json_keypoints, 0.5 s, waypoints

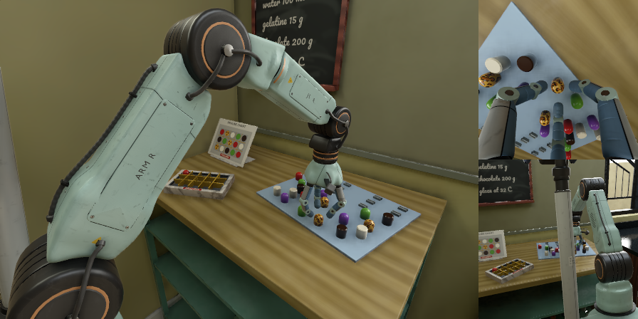R 518 -81 56, 0 0 -100, -13 99 0, 40, tips 0 -28 147, 24 14 147, -24 14 147. Base. Camera -34 -344 454, 64 67 -39, 71 -70 -3
{"arm": {"points": [518.0, -80.7, 176.4, 522.2, -110.5, 56.4, 514.5, -50.8, 56.4], "thumb": [0.0, -28.1, 146.8], "index": [24.4, 14.0, 146.5], "middle": [-24.2, 14.1, 146.7]}, "base": [0.0, 0.0, 0.000]}

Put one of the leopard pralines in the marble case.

{"arm": {"points": [518.4, -80.1, 174.3, 523.1, -110.2, 54.4, 514.9, -50.3, 54.2], "thumb": [0.0, -28.2, 146.8], "index": [24.5, 14.0, 146.5], "middle": [-24.6, 14.2, 146.6]}}
